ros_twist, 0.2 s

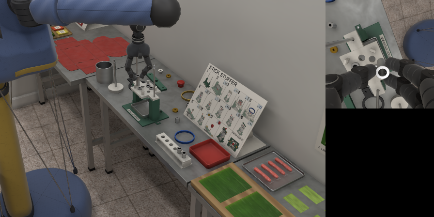R 533 -232 245, -1 0 -100, -94 33 1, 12, tips 0 -16 176, 15 18 178, -15 18 178. Base. Camera -200 -2009 1330, 36 75 -56, 90 -43 1

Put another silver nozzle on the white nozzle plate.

twist: {linear: {x: 0.107, y: 0.002, z: -0.030}, angular: {x: -0.02, y: 0.02, z: -0.32}}
gripper: {position: 0.000}
thumb: {thumb_x: 0.000, thumb_y: 0.000, thumb_z: 0.000}
index: {index_x: 0.000, index_y: 0.000, index_z: 0.000}
middle: {middle_x: 0.000, middle_y: 0.000, middle_z: 0.000}
cmd_vel: {linear: {x: 0.000, y: 0.000}, angular: {z: 0.00}}
